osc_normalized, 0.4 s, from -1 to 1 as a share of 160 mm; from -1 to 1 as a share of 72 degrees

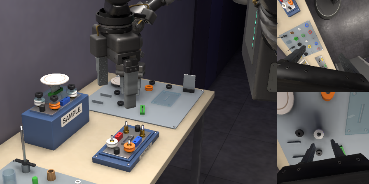R 522 -432 44, 0 1 -100, -99 10 1, 51. L 420 359 400, 0 0 -100, -61 79 0, 110. Camera 267 1093 728, 13 -90 -41, -99 -15 1

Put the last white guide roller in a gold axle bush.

[0.026, -0.138, -0.044, -0.004, 0.003, 0.001, 0.07, 0.000, 0.000, 0.000, 0.000, 0.000, 0.000, -1.00]
